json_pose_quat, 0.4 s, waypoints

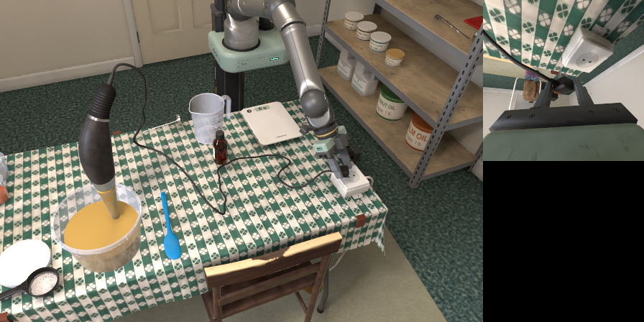R 844 40 111, 51 30 -80, -50 87 0, 44. Base. Camera 1520 -537 965, -67 25 -70, 33 94 1
{"arm": {"position": [0.844, 0.040, 0.111], "rotation": [0.301, -0.244, 0.918, 0.082], "gripper": 0.044}, "base": [0.000, 0.000, 0.000]}

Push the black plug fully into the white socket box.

{"arm": {"position": [0.835, 0.068, 0.106], "rotation": [0.290, -0.372, 0.873, 0.122], "gripper": 0.034}}
